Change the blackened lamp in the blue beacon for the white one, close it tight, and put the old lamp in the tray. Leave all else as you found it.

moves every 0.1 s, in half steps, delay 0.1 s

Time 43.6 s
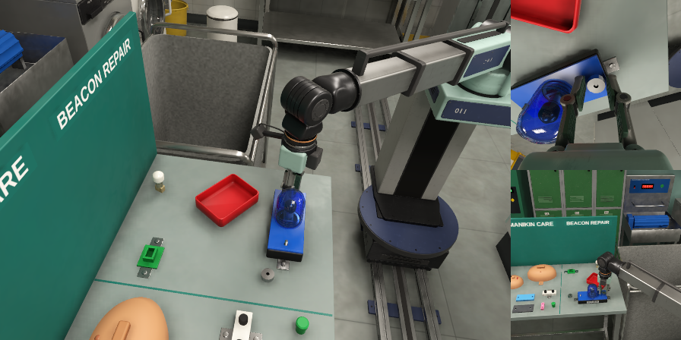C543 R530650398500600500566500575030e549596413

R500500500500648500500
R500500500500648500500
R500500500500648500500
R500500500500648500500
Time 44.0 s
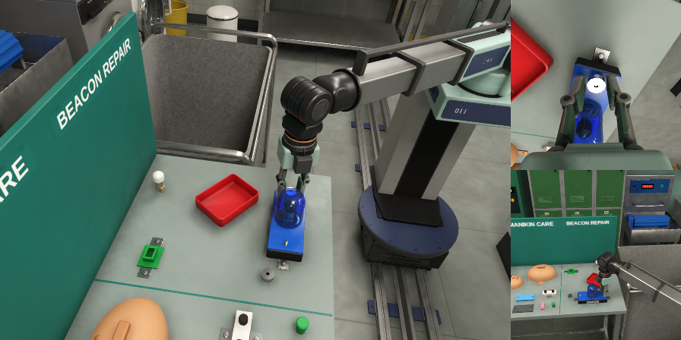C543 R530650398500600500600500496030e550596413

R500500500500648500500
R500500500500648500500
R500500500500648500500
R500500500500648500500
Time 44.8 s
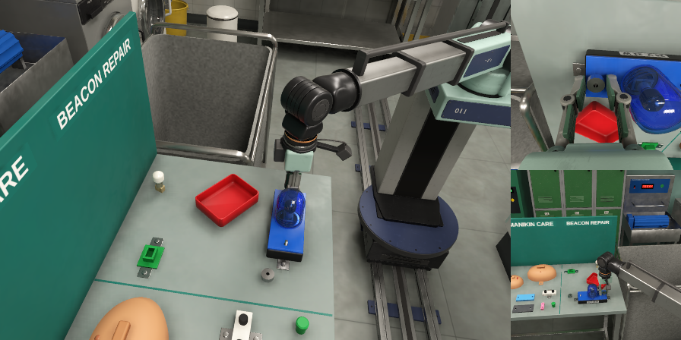C543 R530650398500600500475500403030e549596413

R500500500500650500500
R500500500500648500500
R500500500500648500500
R500500500500648500500
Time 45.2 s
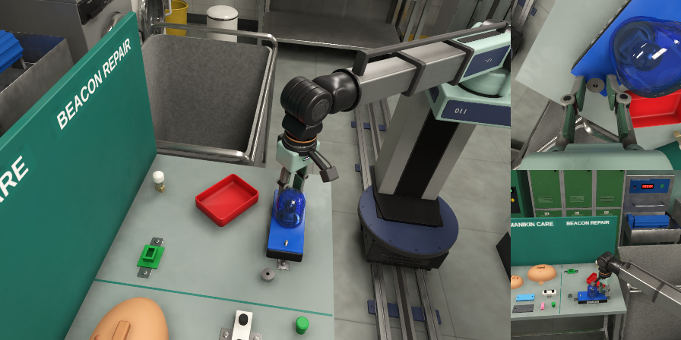C543 R530650398500600500409500460030e549596413

R500500500500648500500
R500500500500640500500
R500500500500598500500
R500500500500552500500
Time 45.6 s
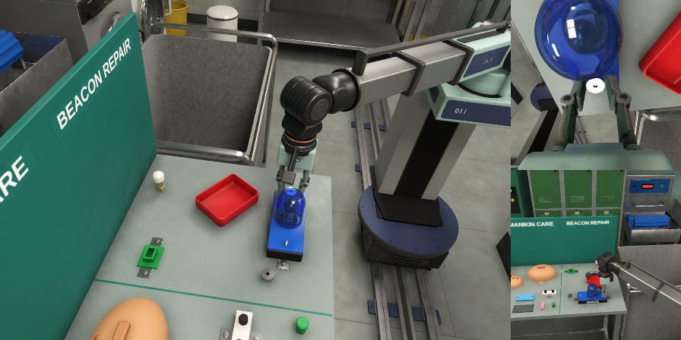C543 R530650398500600500408500539030e549596413

hold
hold
hold
R500500500500496500489
R500500500500486500500
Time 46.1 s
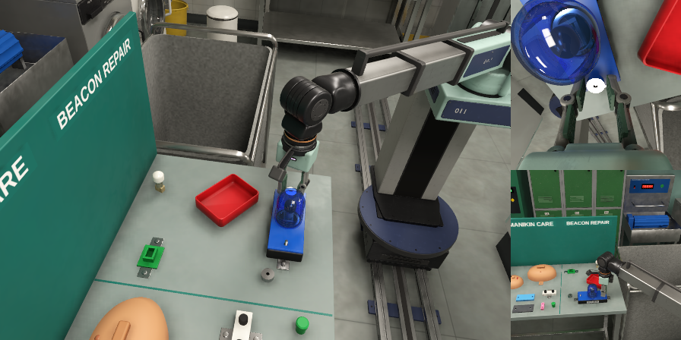C543 R530650398500600500411500546030e549596413

R500500500500446500500
R500500500500400500500
R500500500500368500500
R500500500500356500500
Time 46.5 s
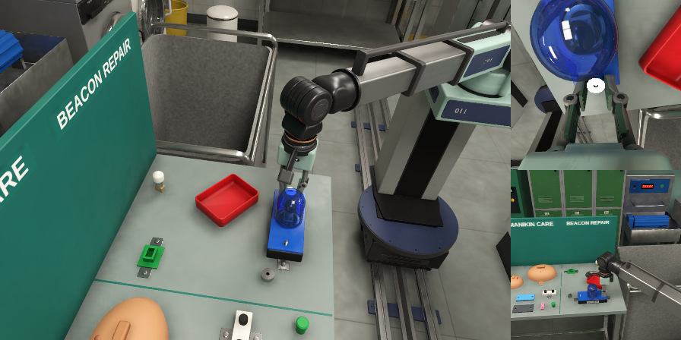C543 R530650398500600500400500510024e549596413

R500500500500352500492
R500500500500352500500
R500500500500352500500
R500500500498352499500
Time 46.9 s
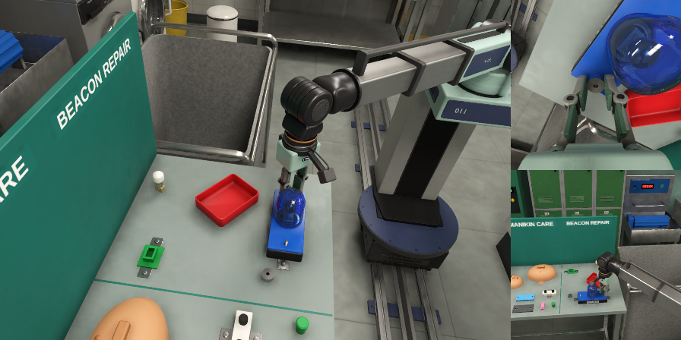C543 R530650398500600500429500429024e550596413

R500500500498352499500
R500500500498352499500
R500500500500352500500
R498500499500350500500
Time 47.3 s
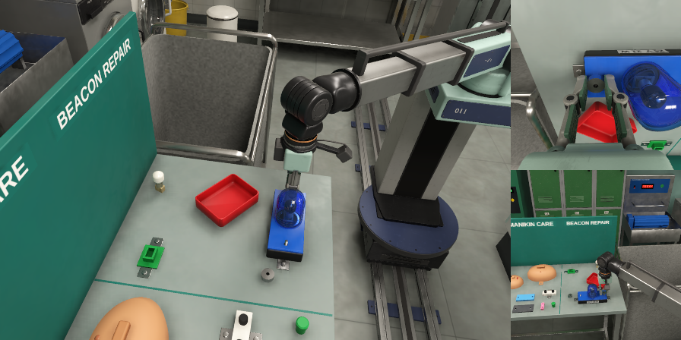C543 R530650398500600500511500401024e549596413

R498500499500350500500
R498500499498352499500
R498500499498352499500
R498500499498352499500
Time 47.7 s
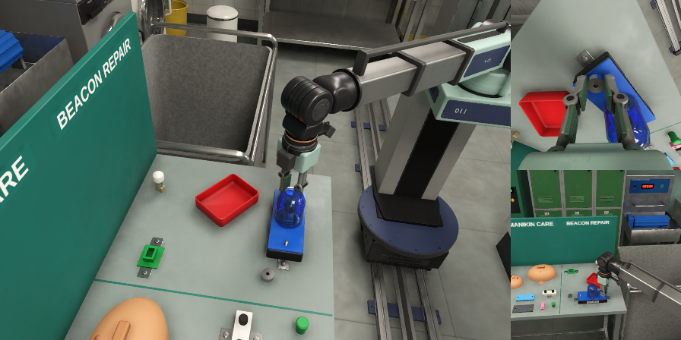C543 R530650398500600500584500447024e549596413

R500500500500352500500
R500500500500352500500
R500500500500352500500
R500500500500352500500
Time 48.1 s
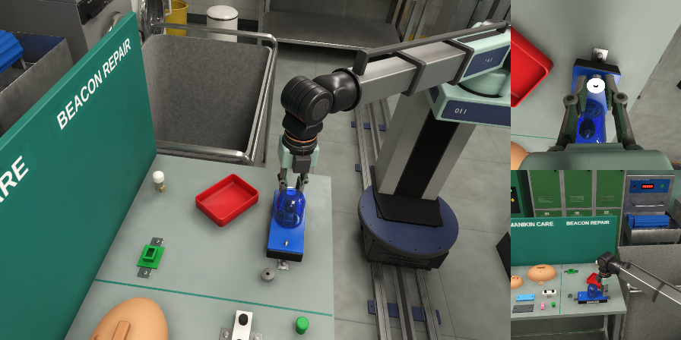C543 R530650398500600500595500532024e550596413

R500500500500352500500
R500500500500350500500
R500500500500350500500
R500500500500360500500
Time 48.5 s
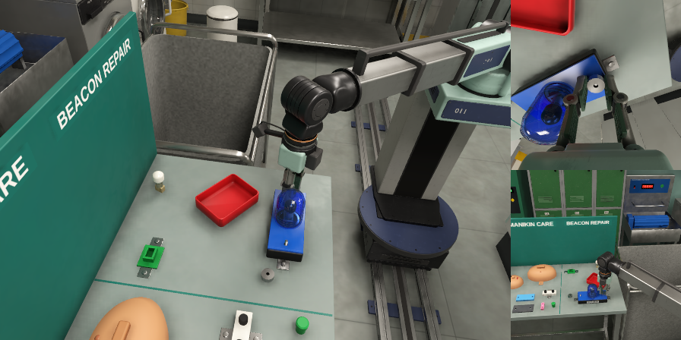C543 R530650398500600500534500594024e550596413

R500500500500404500500
R500500500500462500510
R500500500500536500506
R500500500500596500500
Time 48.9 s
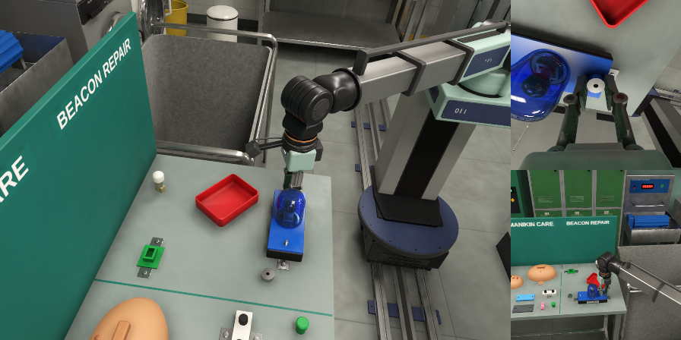C543 R530650398500600500485500599024e550596413

R500500500500632500500
R500500500500646500500
R500500500500648500500
R500500500500648500500
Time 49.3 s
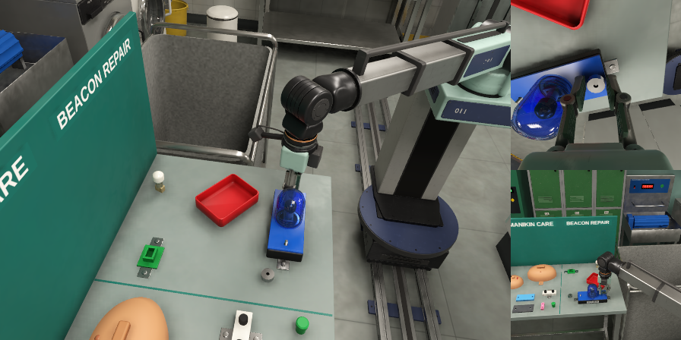C543 R530650398500600500557500582030e550596413

R500500500500648500500
R500500500500648500500
R500500500500648500500
R500500500500648500500
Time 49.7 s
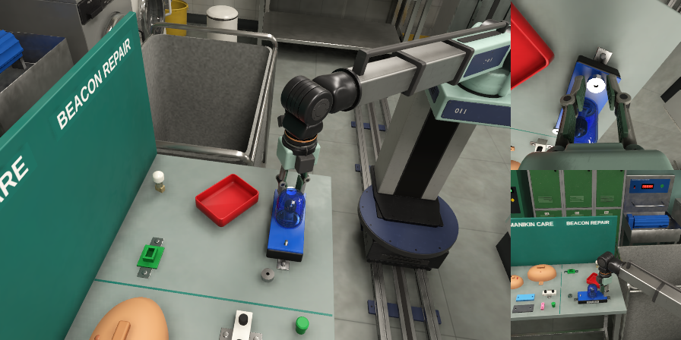C543 R530650398500600500600500507030e550596413

R500500500500648500500
R500500500500648500500
R500500500500648500500
R500500500500648500500
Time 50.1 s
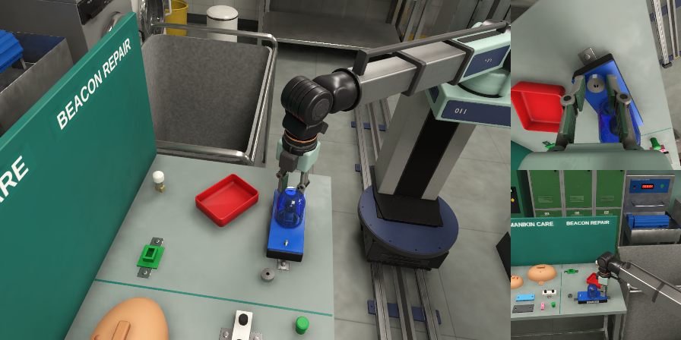C543 R530650398500600500568500427030e550596413

R500500500500648500500
R500500500500648500500
R500500500500648500500
R500500500500648500500
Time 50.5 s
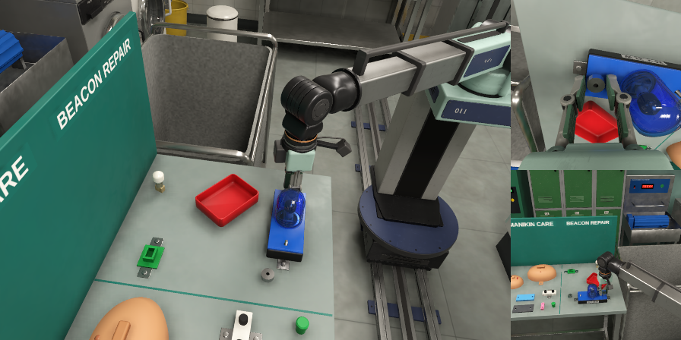C543 R530650398500600500485500401030e549596413

R500500500500648500500
R500500500500650500500
R500500500500650500500
R500500500500648500500
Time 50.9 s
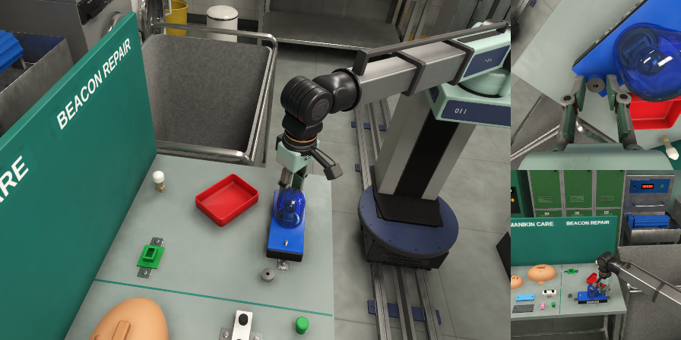C543 R530650398500600500414500450030e549596413

R500500500500648500500
R500500500500640500500
R500500500500596500500
R500500500500538500489
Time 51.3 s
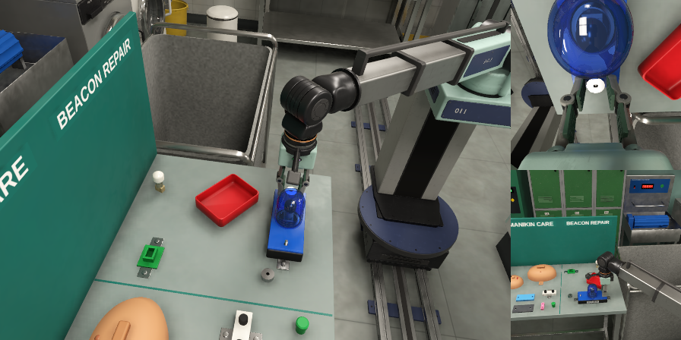C543 R530650398500600500406500533030e549596413

R500500500500462500500
R500500500500404500500
R500500500500368500500
R500500500500356500500
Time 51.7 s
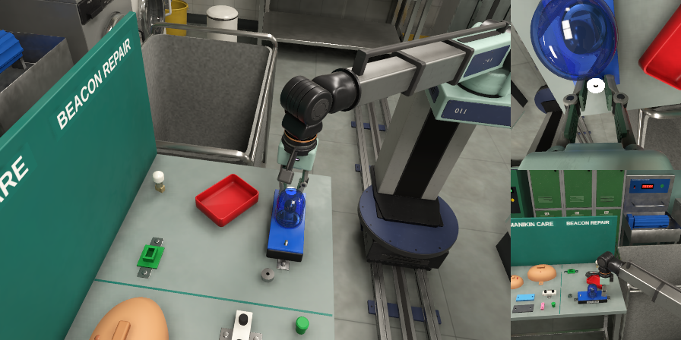C543 R530650398500600500400500510024e549596413

R500500500500352500492
R500500500500352500500
R500500500500352500500
R500500500500352500500
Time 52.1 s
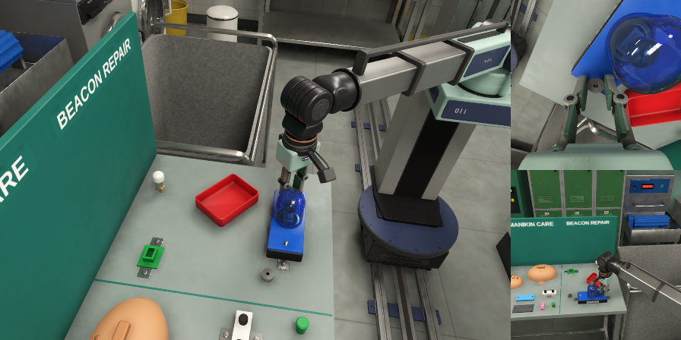C543 R530650398500600500429500429023e549596413

R500500500498352499500
R500500500498352499500
R500500500498350499500
R500500500500350500500
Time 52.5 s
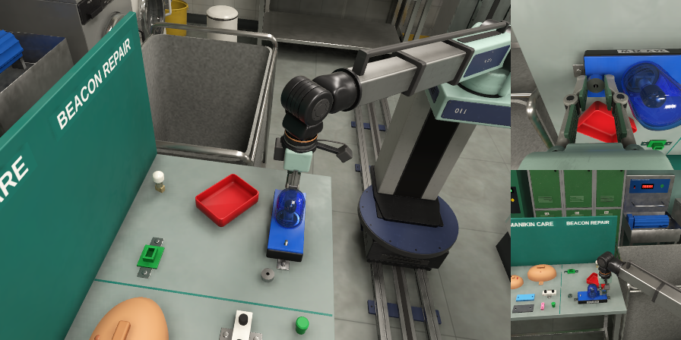C543 R530650398500600500511500401023e549596413

R500500500500352500500
R500500500500352500500
R500500500500352500500
R500500500500352500500
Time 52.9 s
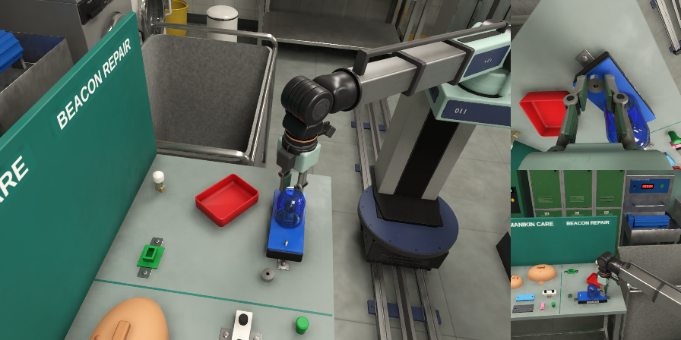C543 R530650398500600500584500446023e550596413

R500500500500352500500
R500500500500352500500
R500500500501350498500
R500500500501350498500
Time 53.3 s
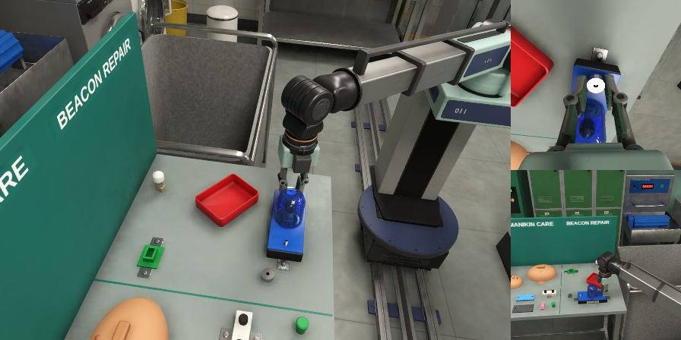C543 R530650398500600500595500532023e550596413

R500500500500352500500
R500500500500352500500
R500500500500352500500
R500500500501360498500
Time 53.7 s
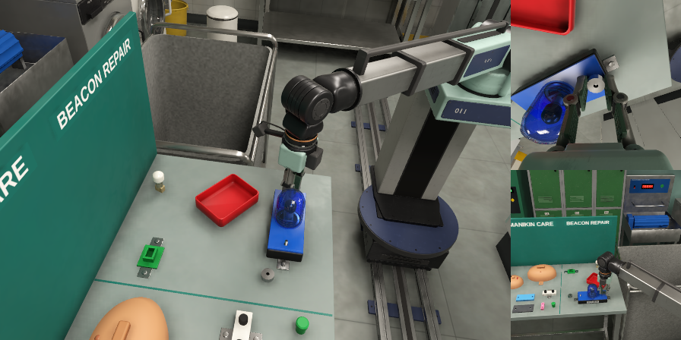C543 R530650398500600500534500594023e550596413

R500500500500402500500
R500500500500448500500
hold
hold
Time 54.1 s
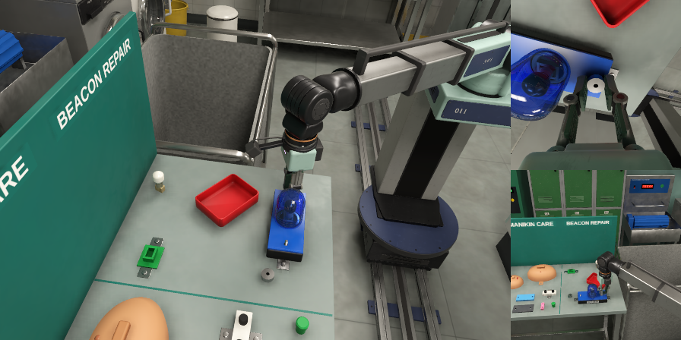C543 R530650398500600500480500598023e550596413

hold
R500500500500502500510
R500500500500512500506
R500500500500554500500
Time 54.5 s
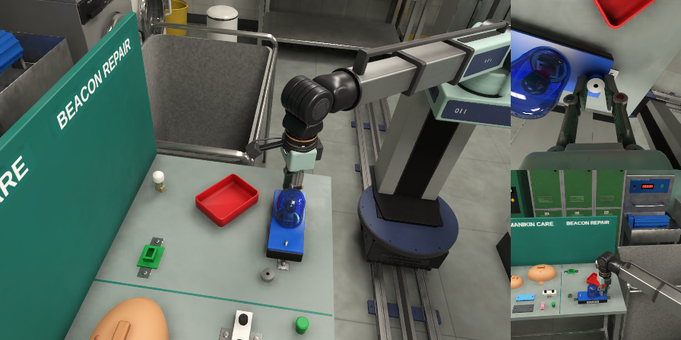C543 R530650398500600500481500598030e550596413

R500500500500600500500
R500500500500634500500
R500500500500644500500
R500500500500648500500
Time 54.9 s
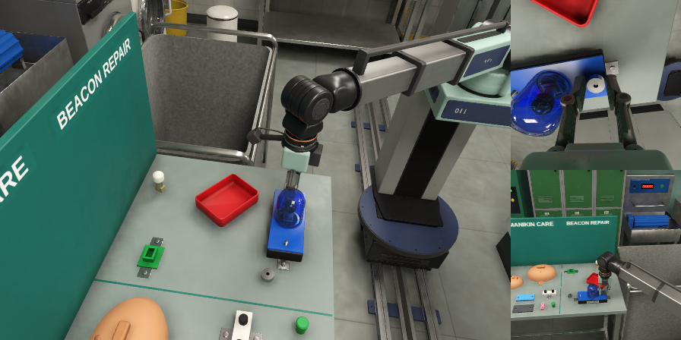C543 R530650398500600500548500588030e550596413

R500500500500648500500
R500500500500648500500
R500500500500648500500
R500500500500648500500
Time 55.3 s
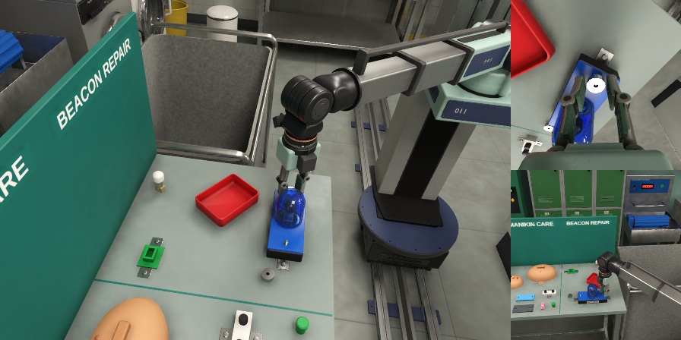C543 R530650398500600500598500518030e550596413

R500500500500648500500
R500500500500648500500
R500500500500648500500
R500500500500648500500
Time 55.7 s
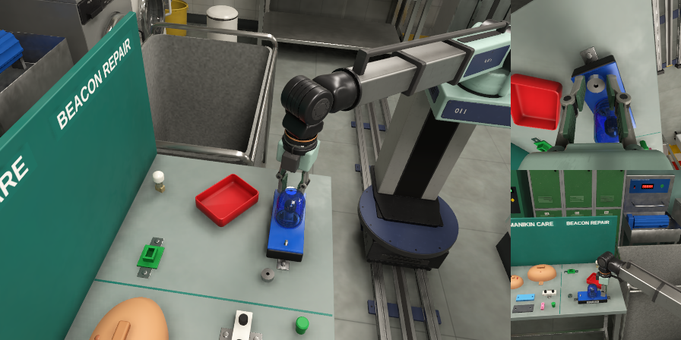C543 R530650398500600500576500435030e550596413

R500500500500648500500
R500500500500648500500
R500500500500648500500
R500500500500650500500
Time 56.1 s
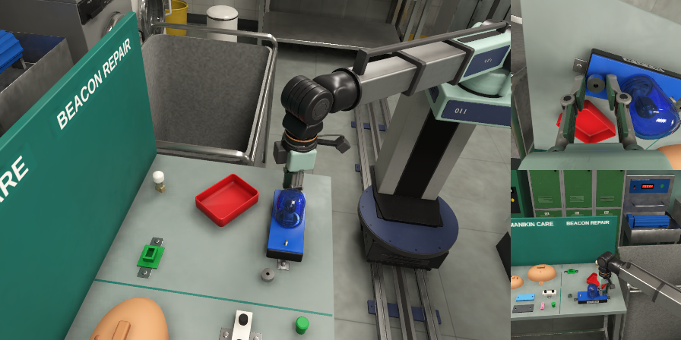C543 R530650398500600500497500400030e550596413

R500500500500650500500
R500500500500648500500
R500500500500648500500
R500500500500648500500
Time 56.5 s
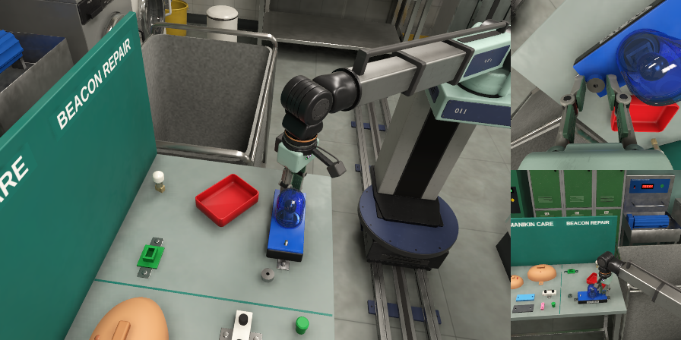C543 R530650398500600500420500440030e549596413

R500500500500648500500
R500500500500648500500
R500500500500640500500
R500500500500596500500
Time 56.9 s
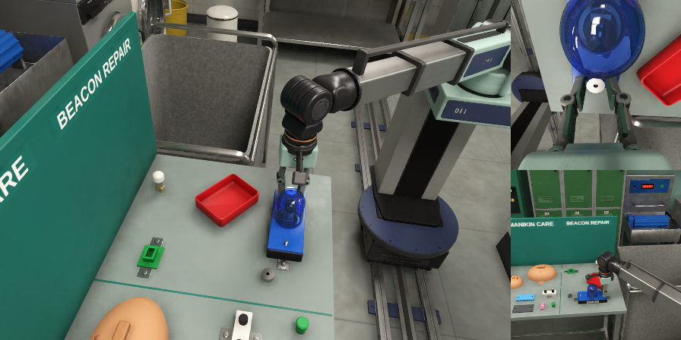C543 R530650398500600500403500524030e549596413

R500500500500540500489
R500500500500462500500
R500500500500404500500
R500500500500368500500
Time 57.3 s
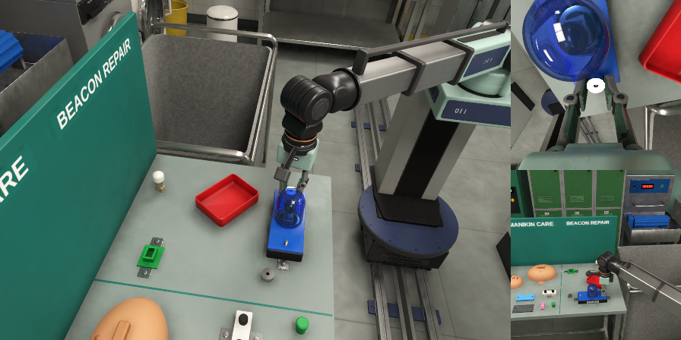C543 R530650398500600500402500520023e549596413

R500500500500356500500
R500500500500352500493
R500500500500350500500
R500500500500350500504
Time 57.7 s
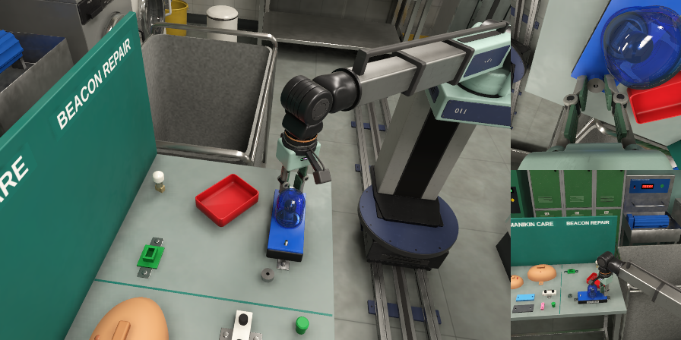C543 R530650398500600500422500437023e549596413

R500500500500352500500
R500500500500352500500
R500500500500352500500
R500500500500352500500
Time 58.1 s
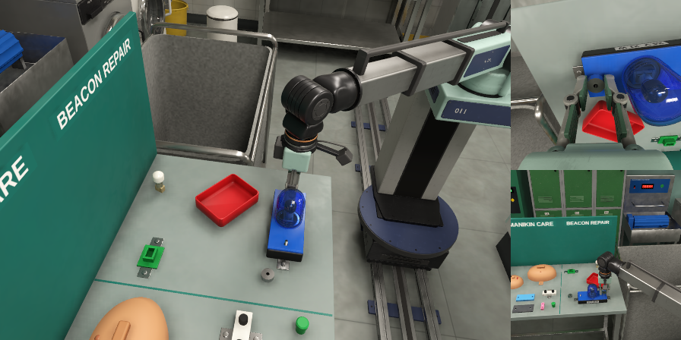C543 R530650398500600500500500400023e550596413

R500500500500352500500
R500500500501352498500
R500500500501352498500
R500500500501352498500
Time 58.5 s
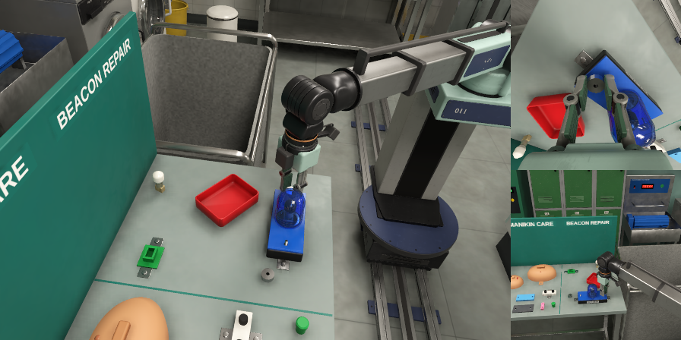C543 R530650398500600500578500437023e550596413

R500500500498350499500
R500500500498350499500
R500500500500352500500
R500500500500352500500
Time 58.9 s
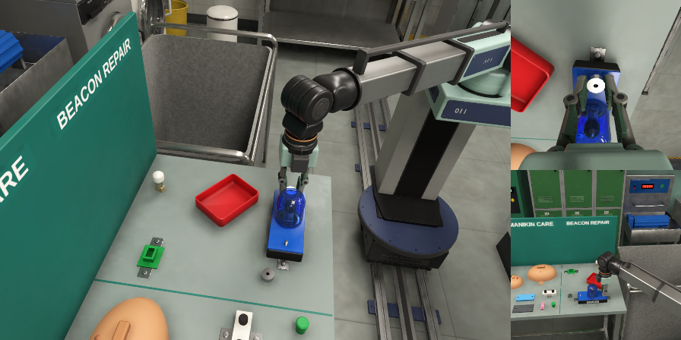C543 R530650398500600500598500522023e550596413

R500500500500352500500
R500500500500352500500
R500500500500352500500
R500500500500352500500
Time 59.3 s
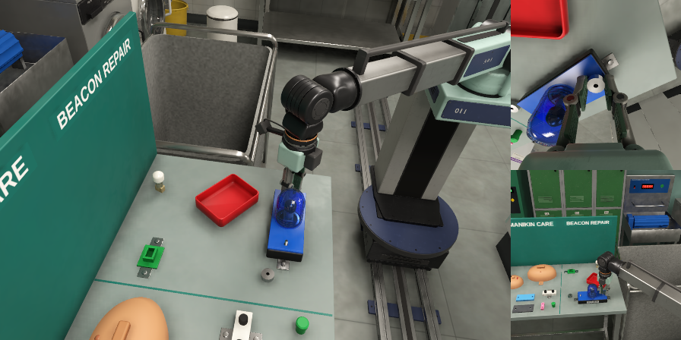C543 R530650398500600500544500590023e550596413

R500500500500360500500
R500500500500402500500
R500500500500460500510
R500500500500536500506
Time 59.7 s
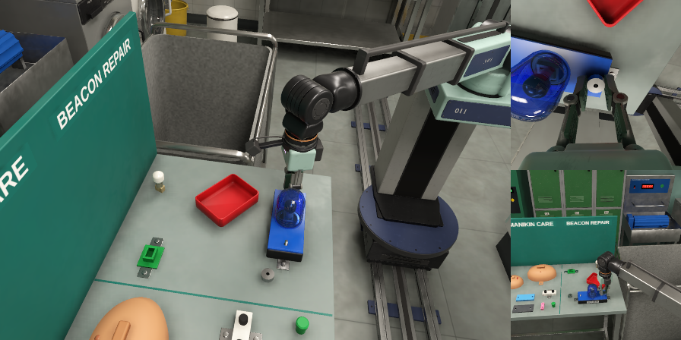C543 R530650398500600500483500599023e550596413

R500500500500596500500
R500500500500632500500
R500500500500646500500
R500500500500648500500
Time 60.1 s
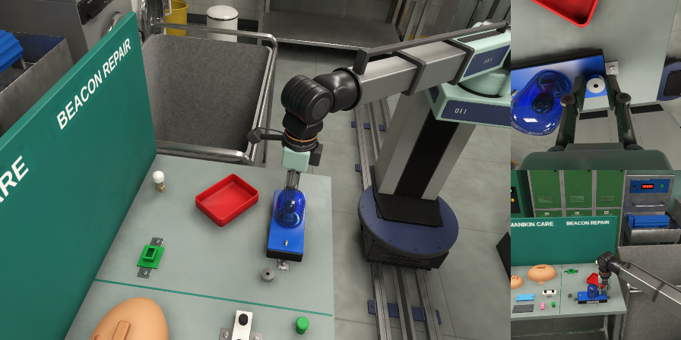C543 R530650398500600500547500588029e550596413

R500500500500648500500
R500500500500648500500
R500500500500648500500
R500500500500648500500
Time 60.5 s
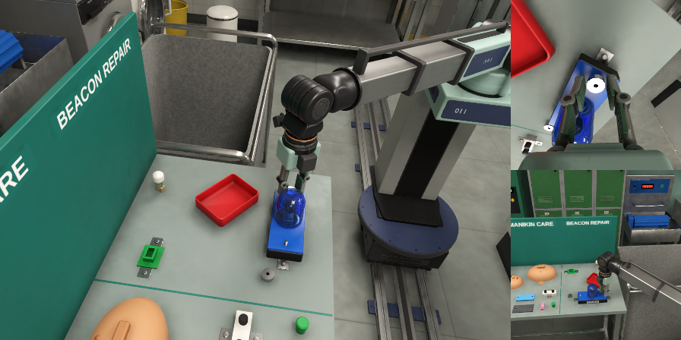C543 R530650398500600500598500518029e550596413

R500500500500648500500
R500500500500648500500
R500500500500648500500
R500500500500648500500
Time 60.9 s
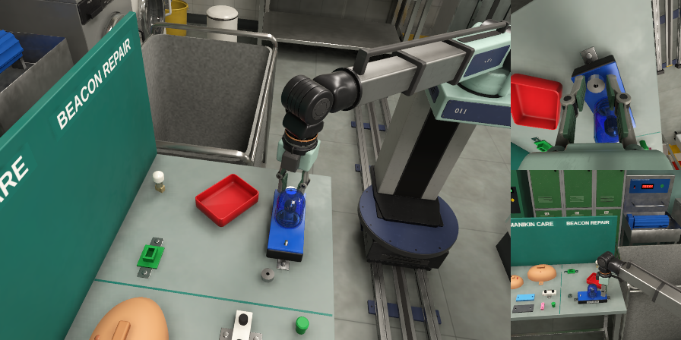C543 R530650398500600500576500435029e550596413

R500500500500650500500
R500500500500650500500
R500500500500648500500
R500500500500648500500
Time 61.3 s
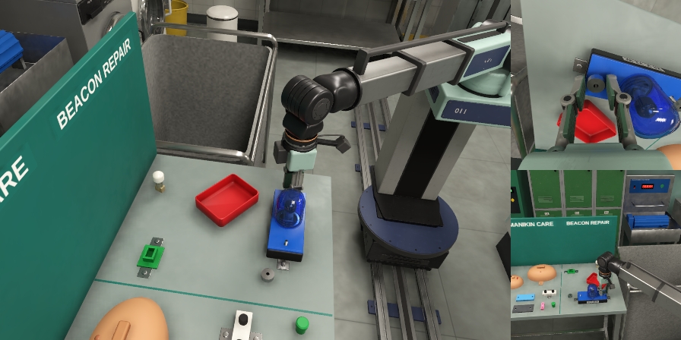C543 R530650398500600500496500400029e550596413

R500500500500648500500
R500500500500648500500
R500500500500648500500
R500500500500648500500
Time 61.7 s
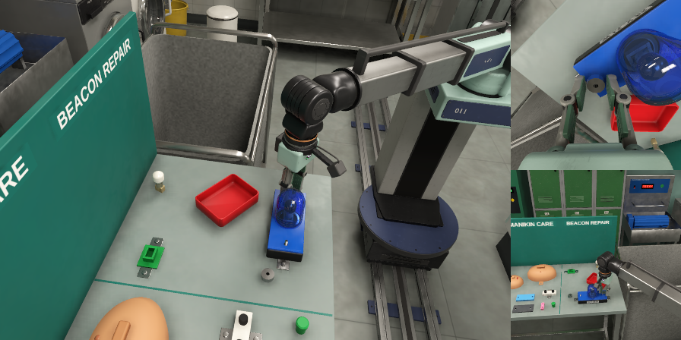C543 R530650398500600500420500440029e549596413

R500500500500648500500
R500500500500648500500
R500500500500640500500
R500500500500600500500
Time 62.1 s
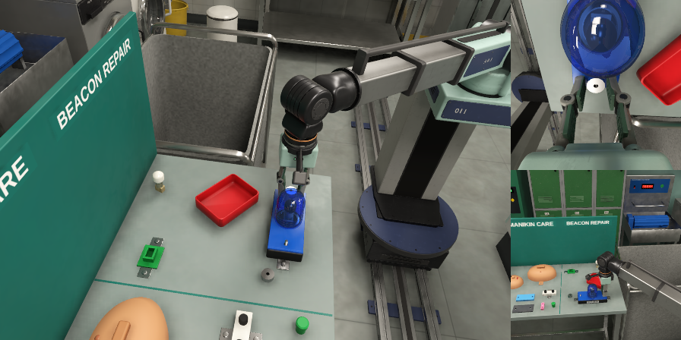C543 R530650398500600500403500524029e549596413

hold
hold
hold
hold
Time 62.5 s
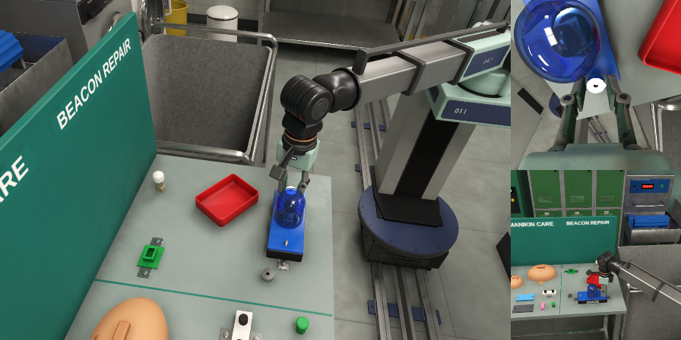C543 R530650398500600500411500545029e549596413

R500500500500498500483
R500500500500488500500
R500500500500450500500
R500500500500406500500
R500500500500374500500
